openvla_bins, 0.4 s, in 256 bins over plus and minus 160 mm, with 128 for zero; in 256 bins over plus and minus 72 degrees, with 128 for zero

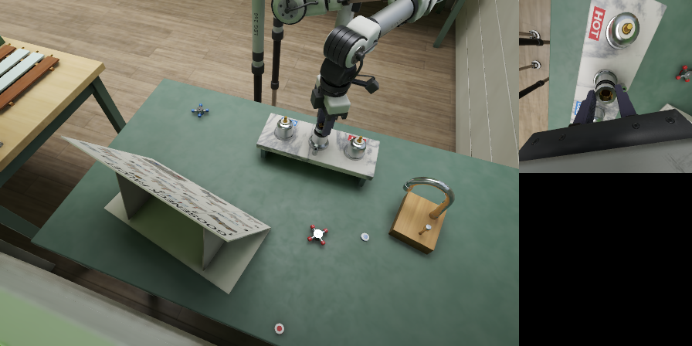R 170 -127 760, 0 55 83, 17 82 -55, 35. Base. Camera 719, 0 -54 -84

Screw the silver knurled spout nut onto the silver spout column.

128 129 130 128 128 128 58 128 128 128
